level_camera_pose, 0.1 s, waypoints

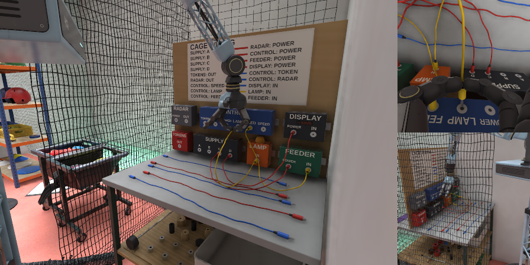R 153 199 925, 5 99 9, -87 0 49, 0, tips 0 -15 157, 30 126 156, 0 8 159, -30 126 156. Base. Camera 390, 0 22 98, 100 0 0
R538550481505599509413500549000t500500500i500500500m500500500r500500500 B500500500

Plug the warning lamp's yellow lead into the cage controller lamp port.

R538548482505599509413500549000t500503498i500503497m500496498
